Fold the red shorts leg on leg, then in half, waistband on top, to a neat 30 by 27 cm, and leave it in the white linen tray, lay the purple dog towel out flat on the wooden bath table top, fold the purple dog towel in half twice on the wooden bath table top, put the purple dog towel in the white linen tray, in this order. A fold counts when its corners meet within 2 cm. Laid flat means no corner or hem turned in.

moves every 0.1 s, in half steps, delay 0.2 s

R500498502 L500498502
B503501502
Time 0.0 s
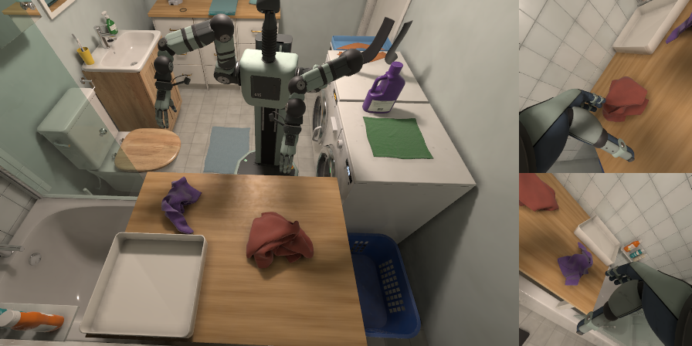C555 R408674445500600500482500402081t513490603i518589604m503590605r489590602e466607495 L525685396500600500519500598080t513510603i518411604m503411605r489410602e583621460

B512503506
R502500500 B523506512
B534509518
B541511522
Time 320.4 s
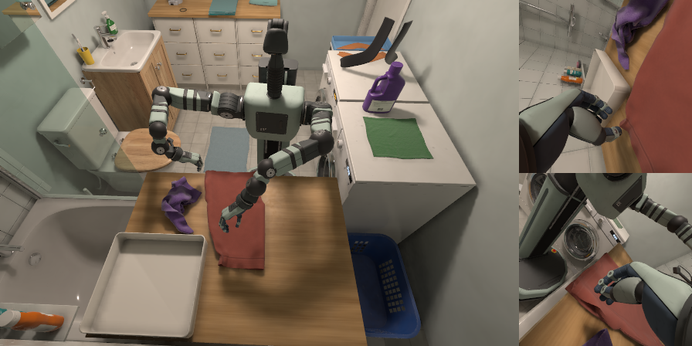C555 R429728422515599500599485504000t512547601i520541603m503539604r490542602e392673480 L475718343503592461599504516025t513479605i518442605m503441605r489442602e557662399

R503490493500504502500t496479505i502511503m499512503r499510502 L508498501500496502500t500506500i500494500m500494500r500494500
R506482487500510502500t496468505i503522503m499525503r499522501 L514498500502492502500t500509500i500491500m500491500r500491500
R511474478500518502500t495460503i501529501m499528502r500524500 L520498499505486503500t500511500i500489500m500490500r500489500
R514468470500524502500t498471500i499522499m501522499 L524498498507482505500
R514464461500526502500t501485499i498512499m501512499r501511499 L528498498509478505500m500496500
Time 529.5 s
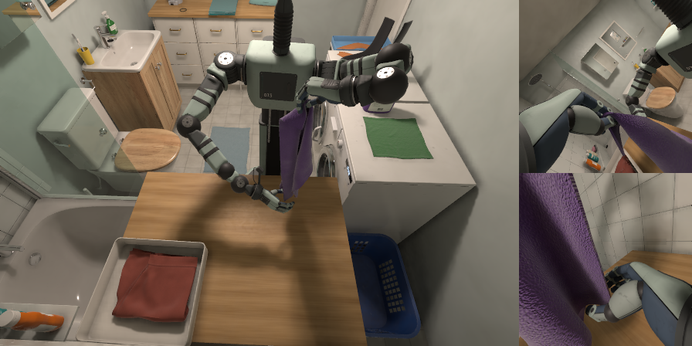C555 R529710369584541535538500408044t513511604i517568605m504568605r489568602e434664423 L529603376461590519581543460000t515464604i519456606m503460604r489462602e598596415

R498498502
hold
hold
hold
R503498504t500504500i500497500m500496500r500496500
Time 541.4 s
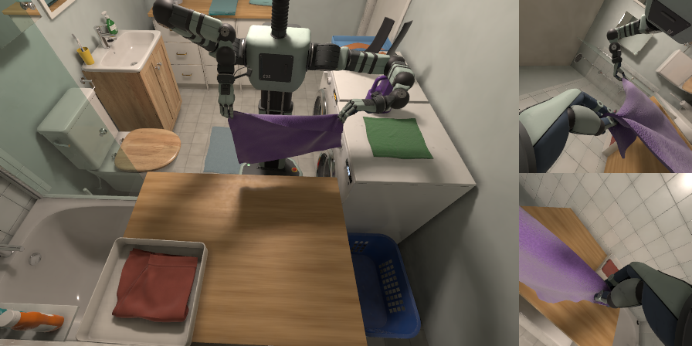C555 R474658431500600495496495400000t512535605i518543606m503541606r489538602e420592487 L579658427436577491576564510000t515464604i519456606m503459605r489462602e647648498

hold
hold
hold
hold
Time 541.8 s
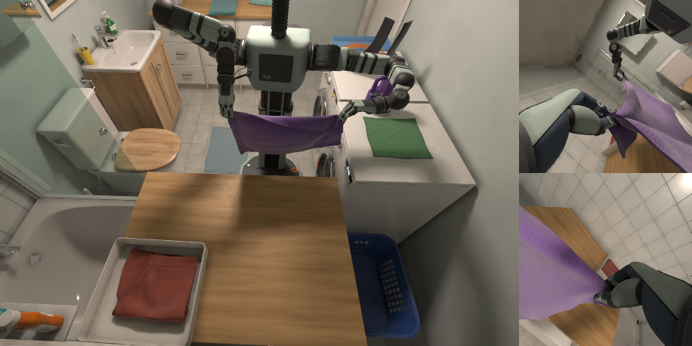C555 R474658431500600495496495400000t512535605i518543606m503541606r489538602e420592487 L579658427436577491576564510000t515464604i519456606m503459605r489462602e647648498

R498508502e500508498 L498506502e500506498
R498518502e500520500 L498518502e500518498
R499528504e500532500 L499528504e500532498
R499538504e500540498 L499538504e500538498
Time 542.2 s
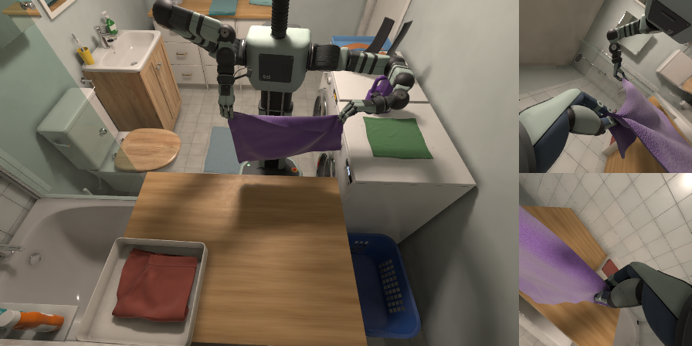C555 R474659430500600495496495400000t512535605i518543606m503541606r489538602e420594487 L579660427436577491576564510000t515464604i519456606m503459605r489462602e647650498

R498548502e499544496 L498546502e500540500
R498550502e501544496 L498548502e500542500
R498548502e499544496 L498546502e500542498
R496542503e500542498 L498542502e500540498
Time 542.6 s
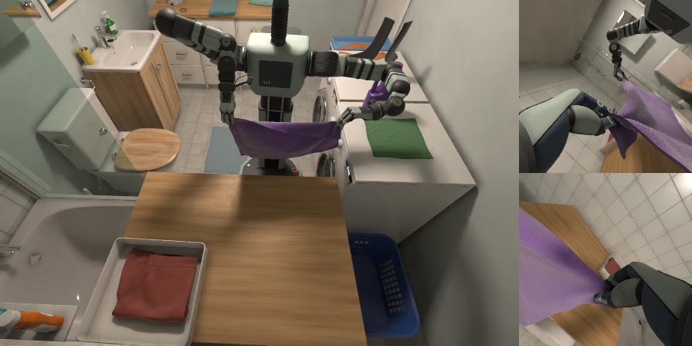C555 R474669430500600495496495400000t512535605i518543606m503541606r489538602e420603486 L579669427436577491576564510000t515464604i519456606m503459605r489462602e647659498

R496536503e500540500 L498536502e500538498
R499536504e500540500 L498536502e500538498
R499540504e500540500 L499538504e500540498
R498538502e500540500 L498536502e500540498
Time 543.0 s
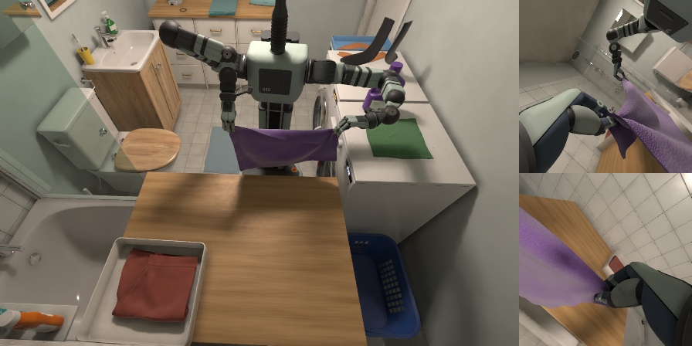C555 R474678430500600495496495400000t512535605i518543606m503541606r489538602e420612486 L579679427436576491576564510000t515464604i519456606m503459605r489462602e647668498

R498536502e500540500 L498536502e500540498
R498538502e500540500 L498538502e500538498
R498542502e500542498 L498540502e500540500
R498542502e500542498 L499540504e500540498
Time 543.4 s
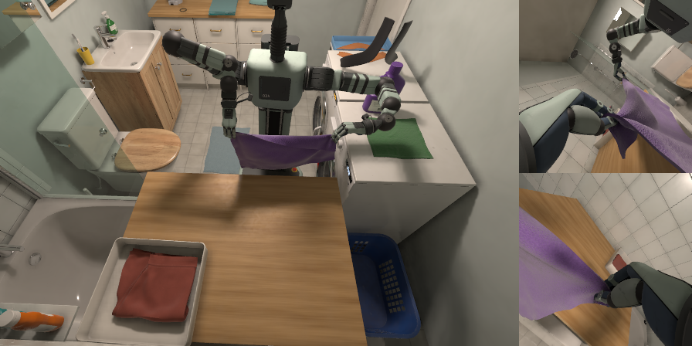C555 R474687430500600495496495400000t512535605i518543606m503541606r489538602e420621486 L579688427436577491576564510000t515464604i519456606m503459605r489462602e647677498

R498538502e500540500 L498538502e500540498
R498536502e500540500 L498538502e500540498
R498538502e500542500 L498538502e500540498
R499534504e498542502 L498532502e500540498
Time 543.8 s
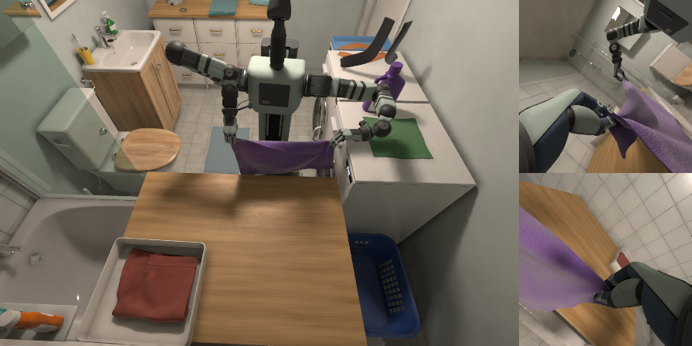C555 R474696430500600495496495400000t512535605i518543606m503541606r489538602e420630486 L579697427436577491576564510000t515464604i519456606m503459605r489462602e647686498

R498522502e499534504 L498522502e500534498
R498510502e500518502 L499510504e500518498
Re500504500
hold
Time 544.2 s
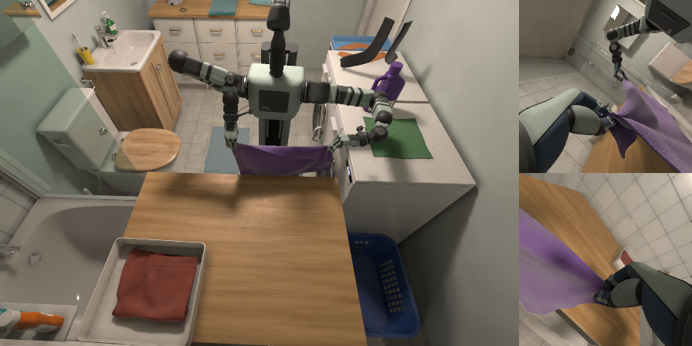C555 R474703430500600495496495400000t512535605i518543606m503541606r489538602e420637487 L579703427436577491576564510000t515464604i519456606m503459605r489462602e647693498

hold
hold
hold
hold
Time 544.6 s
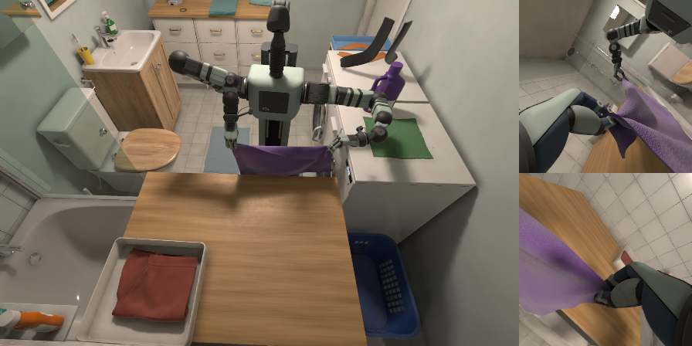C555 R474703430500600495496495400000t512535605i518543606m503541606r489538602e420637487 L579703427436577491576564510000t515464604i519456606m503459605r489462602e647693498

L498498502
hold
hold
hold
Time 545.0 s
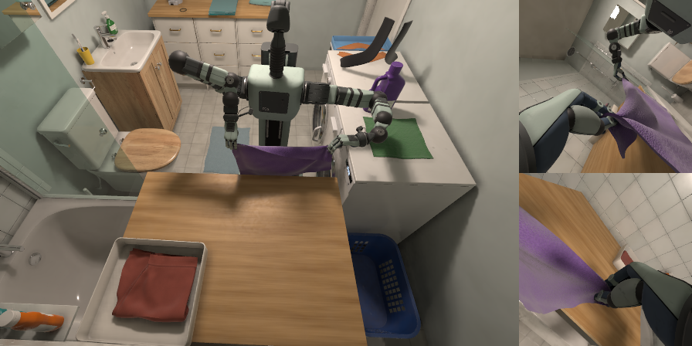C555 R474703430500600495496495400000t512535605i518543606m503541606r489538602e420637487 L579703427436577491576564510000t515464604i519456606m503459605r489462602e647693498

hold
hold
hold
hold
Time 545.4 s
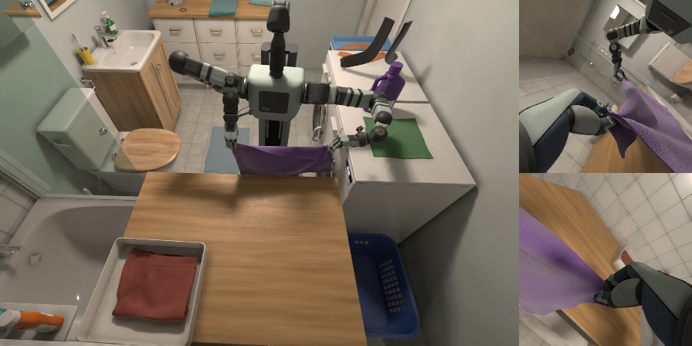C555 R474703430500600495496495400000t512535605i518543606m503541606r489538602e420637487 L579703427436577491576564510000t515464604i519456606m503459605r489462602e647693498

hold
hold
hold
hold
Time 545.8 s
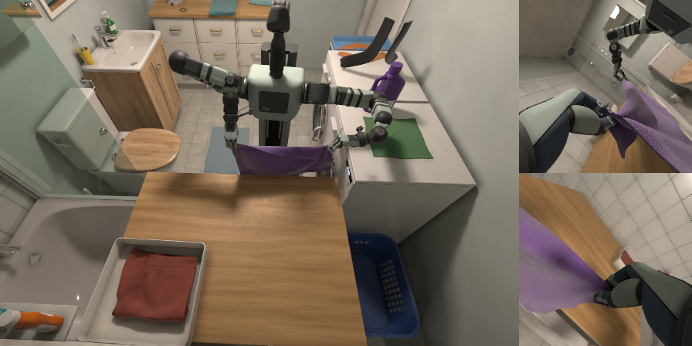C555 R474703430500600495496495400000t512535605i518543606m503541606r489538602e420637487 L579703427436577491576564510000t515464604i519456606m503459605r489462602e647693498

hold
hold
hold
hold
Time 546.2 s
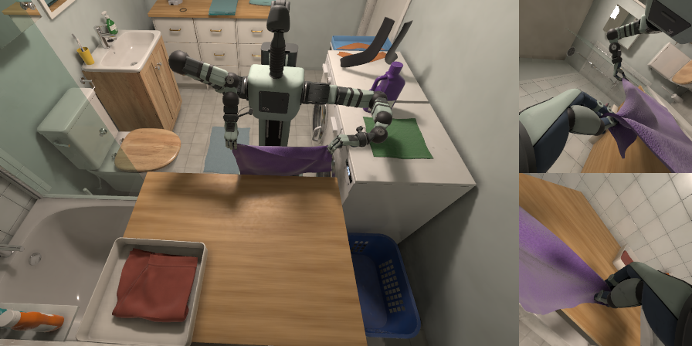C555 R474703430500600495496495400000t512535605i518543606m503541606r489538602e420637487 L579703427436577491576564510000t515464604i519456606m503459605r489462602e647693498

hold
hold
hold
hold
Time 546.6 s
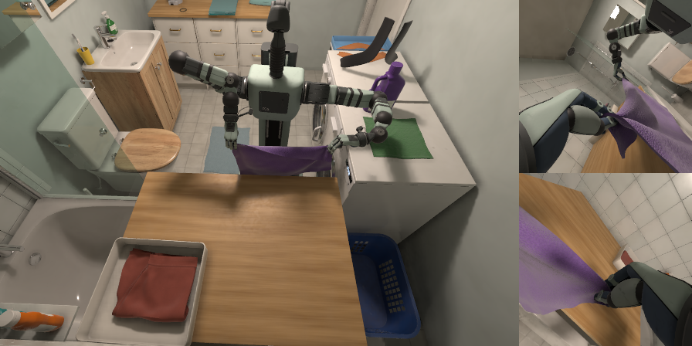C555 R474703430500600495496495400000t512535605i518543606m503541606r489538602e420637487 L579703427436577491576564510000t515464604i519456606m503459605r489462602e647693498

hold
hold
hold
hold
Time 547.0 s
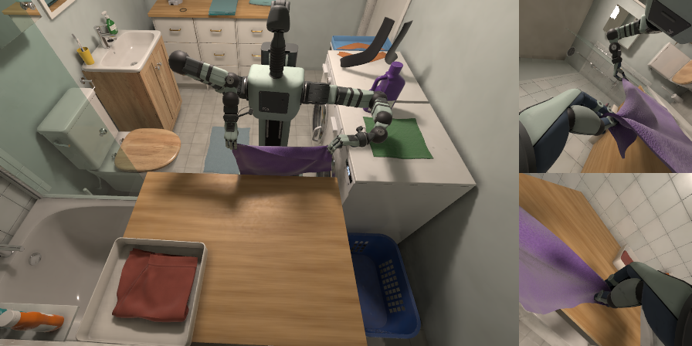C555 R474703430500600495496495400000t512535605i518543606m503541606r489538602e420637487 L579703427436577491576564510000t515464604i519456606m503459605r489462602e647693498

hold
hold
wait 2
R496502501 L498504500
R494506497 L498510498
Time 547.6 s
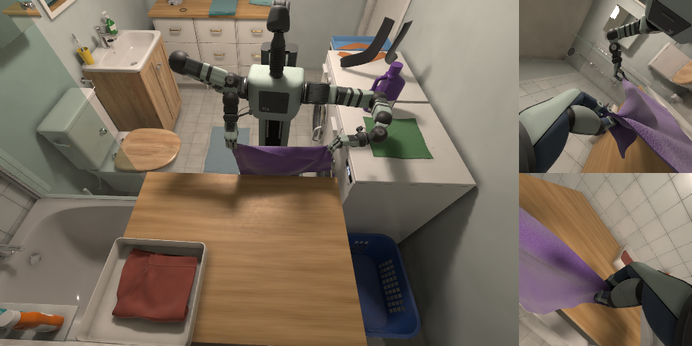C555 R474703430500600495496495400000t512535605i518543606m503541606r489538602e420637487 L579703427436577491576564510000t515464604i519456606m503459605r489462602e647693498

R491508493 L495518497
R490512489 L495524495
R490514487502500500500 L495528493500498502500
R488516486 L495530493
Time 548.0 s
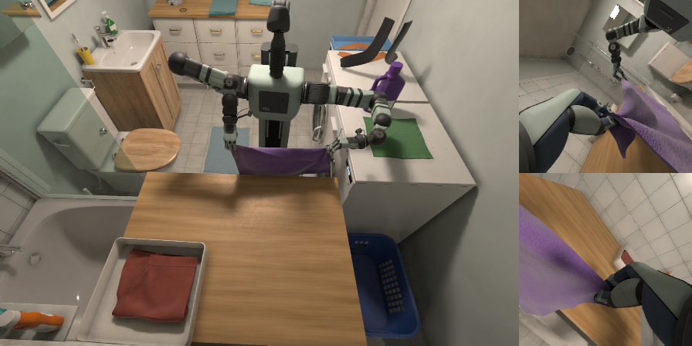C555 R473705429500600495496495400000t512535605i518543606m503541606r489538602e419639486 L579707426436577491576564510000t515464604i519456606m503459605r489462602e647693497

R488516484 L497528490
R490516483 L496526488
R491518481500500500500 L496526488498498502500
R491518481502500500500 L496524488
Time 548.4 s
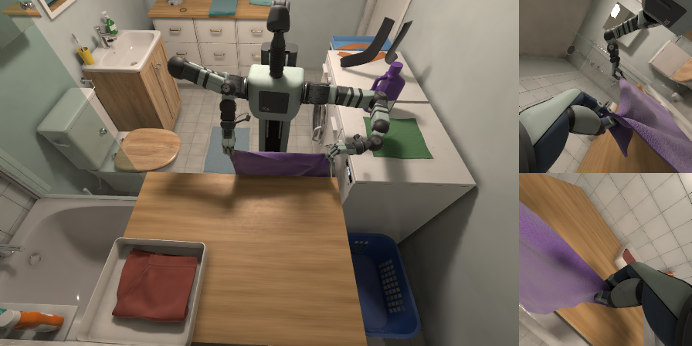C555 R470709424500600496496496400000t512535605i518543606m503541606r489538602e418641483 L578714423436576491575565511000t515464604i519456606m503459605r489462602e647692496

R493516481 L496518488
R495516480 L498516486500498500500
R495518478502500500500 L498516486
R495518478 L498514486500498502500
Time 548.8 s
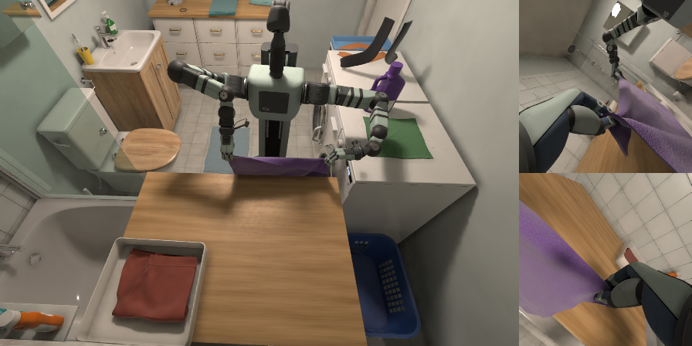C555 R469713419500600497496497400000t512535605i518543606m503541606r489538602e418644480 L578719420435575490574566512000t515464604i519456606m503459605r489462602e646691493

R497518478502500500500 L498512484500496502500
R497518476502500500500 L498512484498496502500
R497518476504500499500 L497510482498498502500
R495518477 L497510482500498502500
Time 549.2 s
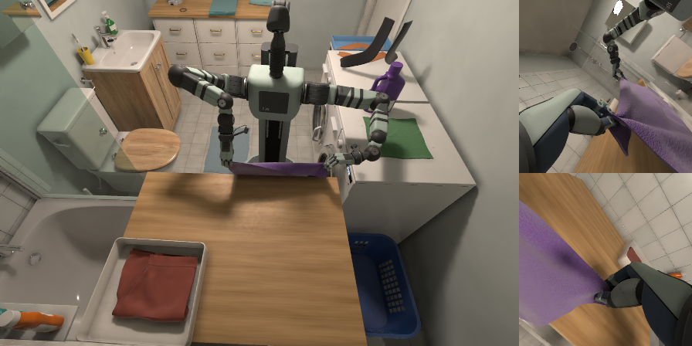C555 R469717415500600499497499400000t512535605i518543606m503541606r489538602e419646477 L577722416434574489573567513000t515464604i519456606m503459605r489462602e646690491

R496518474502500500500 L497510482500498502500
R496516474502500500500 L497508482498498502500
R496516474502500500500 L497506480498496502500
R496516474502500500500 L497506480
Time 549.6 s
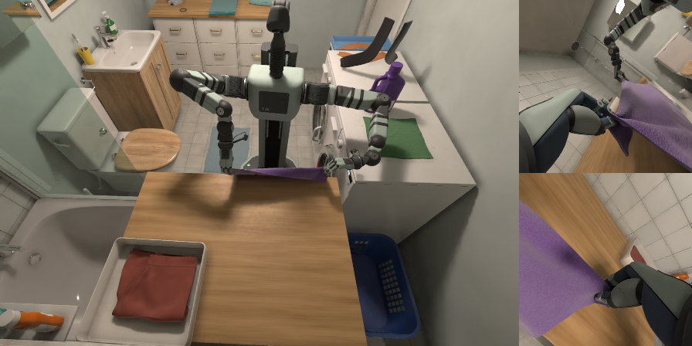C555 R468721408500600502497502400000t512535605i518543606m503541606r489538602e421649472 L577725411433573487572568514000t515464604i519456606m503459605r489462602e645687485

R496514474504500499500 L497506480500498502500
R496514474 L497504478500498502500
R496512472502500500500e509516479 L499504478500496502500
R498510472502502500500e511516478 L499504480
